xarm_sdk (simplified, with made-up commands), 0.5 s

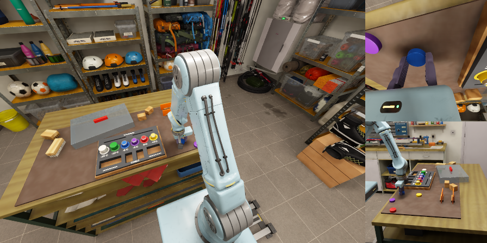R 461 17 38, 0 0 -100, 0 100 0, 36. Base. Camera 16 156 672, 66 -24 -71, -35 -94 0
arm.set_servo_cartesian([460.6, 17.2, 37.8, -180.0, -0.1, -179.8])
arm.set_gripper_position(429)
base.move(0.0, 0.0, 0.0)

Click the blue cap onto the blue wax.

arm.set_servo_cartesian([486.6, 114.2, 78.0, -179.9, -0.1, -179.8])
arm.set_gripper_position(332)
base.move(0.0, 0.2, 0.0)
